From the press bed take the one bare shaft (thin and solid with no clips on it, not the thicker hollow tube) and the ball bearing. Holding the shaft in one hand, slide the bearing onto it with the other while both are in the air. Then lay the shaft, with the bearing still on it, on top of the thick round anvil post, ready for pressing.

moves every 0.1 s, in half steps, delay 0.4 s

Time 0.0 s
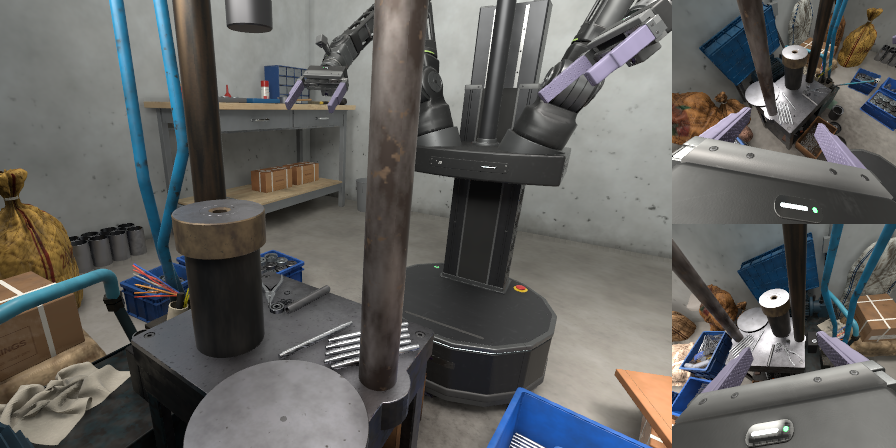C518 R484499493467559426407495538110e564413584 L594490407425565487500519598110e674411486

hold
R500502500 L500502500
R500512500e500514500 L500512500e500514500
R500526500e502528501 L502526501e500528500
R502536501e502538501 L502538501e500538500
R500544500e496540500 L500546500e499540497
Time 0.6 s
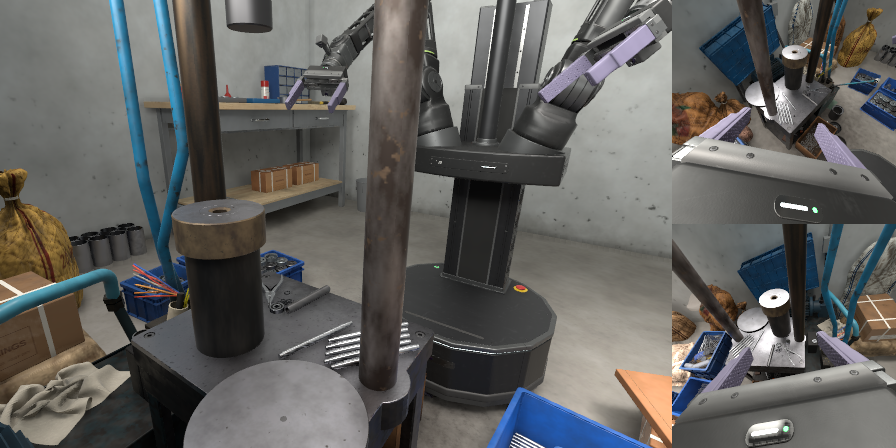C518 R484499493467559426407495537110e564413583 L594490407425565487500519598110e674411487

R500552500e491542500 L500552500e500542496
R500548500e496542500 L500546500e501542498
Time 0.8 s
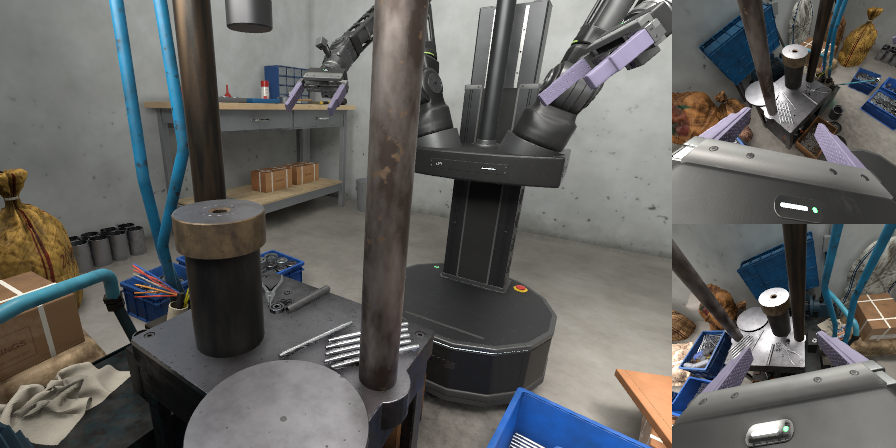C518 R484503493467559427407495537110e564416584 L594493407425565488500519598110e674414486

R502540501e502542501 L499538502e499542502
R502538501e502542501 L501536503e501540503
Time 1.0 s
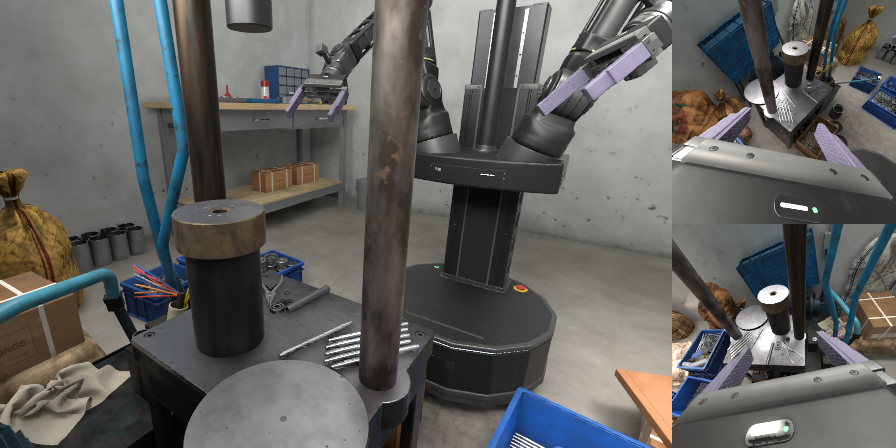C518 R484506493467559427407495537110e564418584 L594497407425565487500519598110e674416486

R500538500e500540500 L502538501e500540500
R500540500e500540500 L500540500e500540500
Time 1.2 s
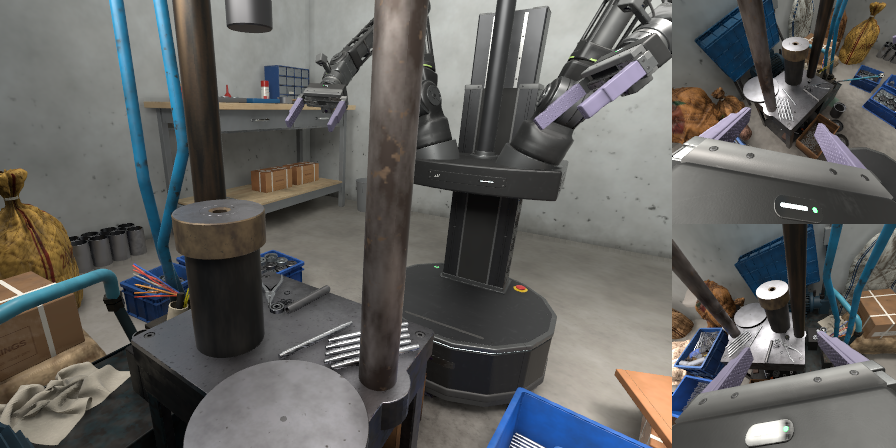C518 R484512493467559427407495538110e563423584 L594503407425565487500519598110e674421486

R500540500e502540501 L500540500e500540500
R502540501e500540500 L502540501e500540500
